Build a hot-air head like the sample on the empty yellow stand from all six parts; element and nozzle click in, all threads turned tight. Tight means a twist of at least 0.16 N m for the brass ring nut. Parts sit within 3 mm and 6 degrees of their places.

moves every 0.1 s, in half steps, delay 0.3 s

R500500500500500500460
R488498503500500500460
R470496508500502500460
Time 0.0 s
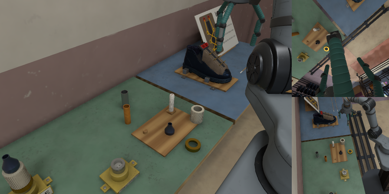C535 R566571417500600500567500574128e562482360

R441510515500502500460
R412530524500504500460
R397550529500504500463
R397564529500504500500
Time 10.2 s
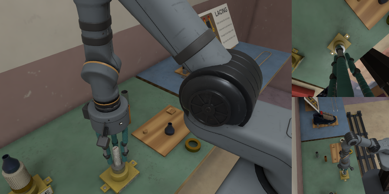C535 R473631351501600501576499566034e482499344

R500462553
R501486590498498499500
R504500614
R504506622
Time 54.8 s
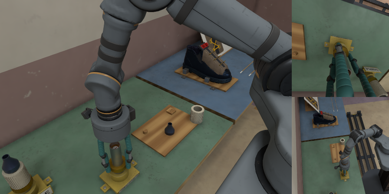C535 R473638351500600500513500401055e501512345

hold
R499500502500498500510
R499500502500496500507
R499500502500490500500
R500500500501472498500
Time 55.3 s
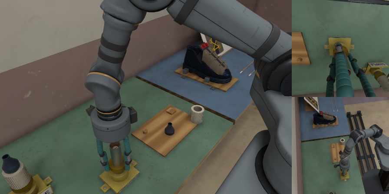C535 R473638351500600500504500400055e501512345

R501500498501452498500
R501500498500430500500
R501500498500414500500
R500500500500406500500
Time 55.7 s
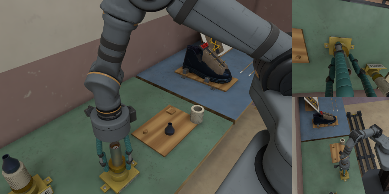C535 R473638351500600500514500401062e501512345

R500500500500406500500
R500500500500406500500
R500500500500406500500
R500500500500406500500
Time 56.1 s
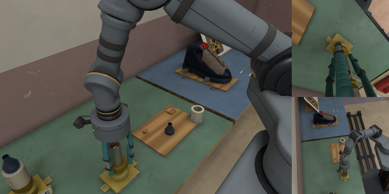C535 R473638351500600500569500427062e500512345

R500500500500406500500
R500500500500406500500
R500500500501406498500
R500500500501406498500
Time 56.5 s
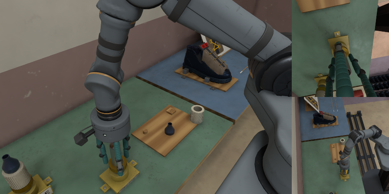C535 R473638351500600500600500491062e499511345

R500500500500408500500e504500500
R500500500500408500500
R501500498500414500500
R500500500500446500500
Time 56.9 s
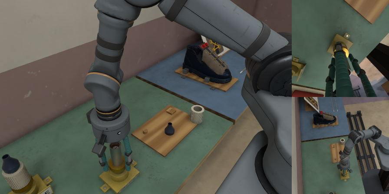C535 R473638351500600500581500559062e498511345

R500500500500480500500
hold
hold
R500502500500508500488
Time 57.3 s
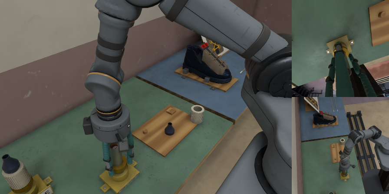C535 R473638351500600500534500594062e498511345

R500502500500516500500
R500500500500532500500
R500500500500550500500
R500500500500574500500
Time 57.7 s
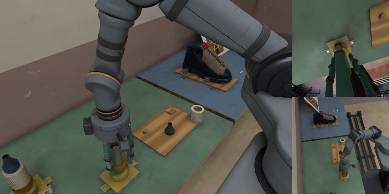C535 R473638351500600500535500594061e498511345

R500500500500592500500
R500500500500600500500
R500500500500604500500
R500500500500604500500e509506500
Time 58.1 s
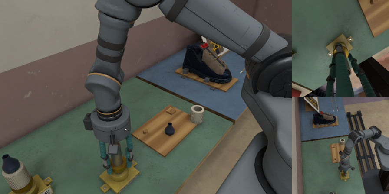C535 R474638351500600500568500574055e498511345

R500500500499604502500
R500500500499602502500
R500500500500602500500
R500500500500604500500
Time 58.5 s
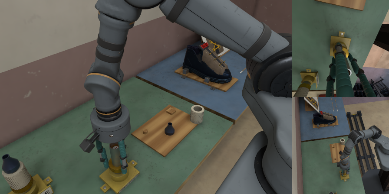C535 R474638351500600501600500505055e499511345

R500500500500600500500
R500500500500580500500
R500500500500560500500
R502500501500552500500
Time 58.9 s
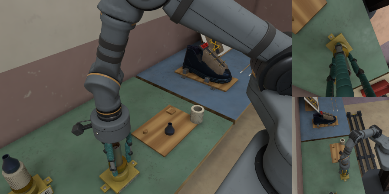C535 R474638351500600500567500426055e500512345

R502500501500548500500
R502500501500532500500
hold
R502502501500506500500
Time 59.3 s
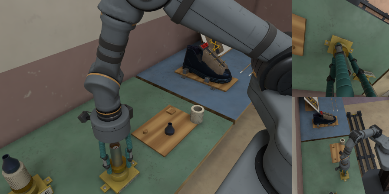C535 R474638351500600500532500405055e500512345

hold
hold
R500500500500506500512
hold
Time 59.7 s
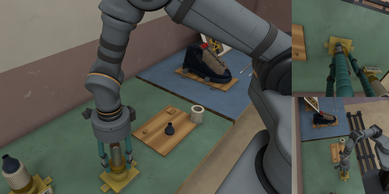C535 R474638351500600500519500402055e501512345

R500498500500504500500
hold
hold
hold
